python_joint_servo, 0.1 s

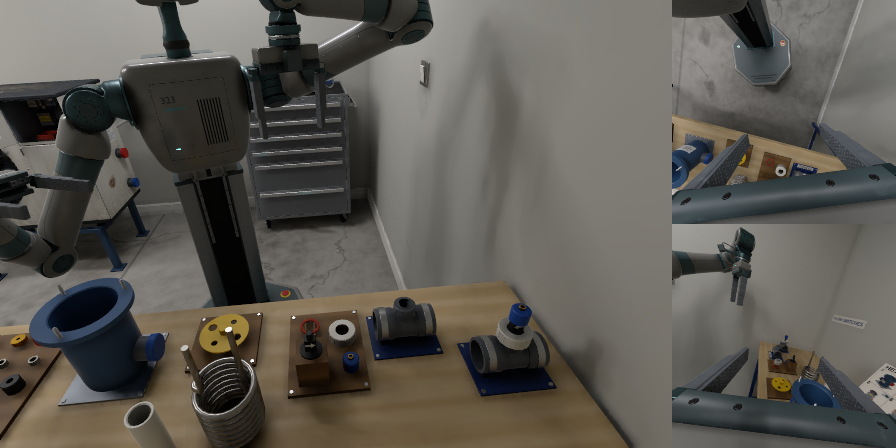R joints 4 29 42 138 -71 82 -31, 426 -286 292, 53 84 -7, 84 -52 14, 128. L joints 120 45 -85 128 -58 96 -90, 410 189 342, 2 -1 -100, -8 100 -1, 128. Torso joints 713. Base. Camera 1167 -31 568, -78 32 -53, 41 91 -5
right.servo_j([0.074, 0.513, 0.733, 2.404, -1.246, 1.426, -0.536])
right.gripper.move(0.128)
left.servo_j([2.090, 0.793, -1.478, 2.235, -1.015, 1.683, -1.567])
left.gripper.move(0.128)
torso.move(0.713)
base.move(0.000, 0.000, 0.000)

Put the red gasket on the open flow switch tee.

left.servo_j([2.039, 0.801, -1.538, 2.221, -1.169, 1.582, -1.339])
